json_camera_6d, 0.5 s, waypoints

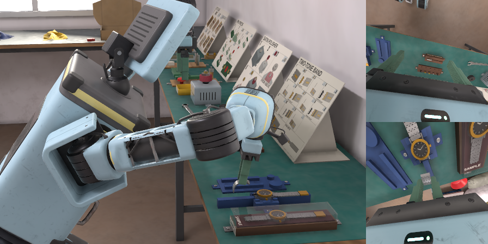R 161 151 1498, -16 94 29, 0 30 -95, 21. L -1 -162 1786, 0 95 31, -13 -31 94, 110. Base. Camera 693, 0 -95 -31
{"right": {"position": [0.161, 0.151, 1.498], "rotation": [0.987, 0.156, 0.046, -0.003, 0.298, -0.954], "gripper": 0.021}, "left": {"position": [-0.001, -0.162, 1.786], "rotation": [-0.991, 0.044, -0.124, -0.131, -0.309, 0.942], "gripper": 0.110}, "base": [0.000, 0.000, 0.000]}

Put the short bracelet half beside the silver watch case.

{"right": {"position": [0.174, 0.180, 1.499], "rotation": [0.976, 0.131, 0.173, 0.126, 0.308, -0.943], "gripper": 0.000}, "left": {"position": [-0.001, -0.162, 1.786], "rotation": [-0.991, 0.044, -0.124, -0.131, -0.310, 0.942], "gripper": 0.110}, "base": [0.000, 0.000, 0.000]}
